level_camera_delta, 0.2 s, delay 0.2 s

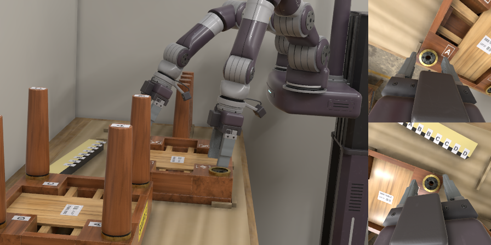R -101 415 1777, -42 88 -22, -45 1 89, 66. L 112 424 1471, -15 99 -4, -25 0 97, 66. Base. Camera 1391, 1 22 97, 100 -6 0

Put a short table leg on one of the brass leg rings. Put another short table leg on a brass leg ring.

R500500500 L500494500500500500500 B500500500
